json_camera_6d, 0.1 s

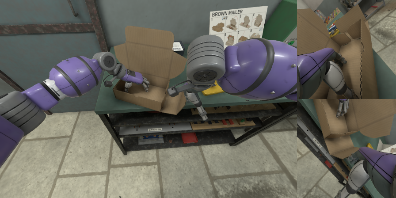R 172 31 415, 43 77 47, -9 -48 87, 96, tips 15 -12 123, 22 106 124, 4 106 125, -12 107 122. L -62 -42 605, -1 53 85, -98 16 -11, 92, tips 14 7 124, 21 -100 125, 4 -99 125, -13 -101 122. Base. Head -5 51. Camera 458, 0 -63 -78
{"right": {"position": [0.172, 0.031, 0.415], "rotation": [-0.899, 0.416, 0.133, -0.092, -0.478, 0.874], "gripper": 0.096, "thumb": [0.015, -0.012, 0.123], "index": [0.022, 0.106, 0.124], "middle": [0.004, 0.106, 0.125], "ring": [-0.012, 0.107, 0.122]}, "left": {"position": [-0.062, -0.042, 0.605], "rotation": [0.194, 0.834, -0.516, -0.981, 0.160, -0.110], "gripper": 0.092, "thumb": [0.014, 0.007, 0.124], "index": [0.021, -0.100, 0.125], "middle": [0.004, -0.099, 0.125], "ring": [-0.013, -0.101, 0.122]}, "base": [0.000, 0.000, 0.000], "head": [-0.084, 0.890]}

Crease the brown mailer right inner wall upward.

{"right": {"position": [0.154, 0.027, 0.425], "rotation": [-0.925, 0.371, 0.078, -0.135, -0.516, 0.846], "gripper": 0.096, "thumb": [0.015, -0.012, 0.123], "index": [0.024, 0.110, 0.123], "middle": [0.004, 0.107, 0.125], "ring": [-0.012, 0.107, 0.122]}, "left": {"position": [-0.064, -0.029, 0.618], "rotation": [0.193, 0.827, -0.528, -0.981, 0.161, -0.105], "gripper": 0.077, "thumb": [0.018, -0.012, 0.127], "index": [0.022, -0.100, 0.125], "middle": [0.003, -0.094, 0.126], "ring": [-0.013, -0.100, 0.121]}, "base": [0.000, 0.000, 0.000], "head": [-0.084, 0.890]}
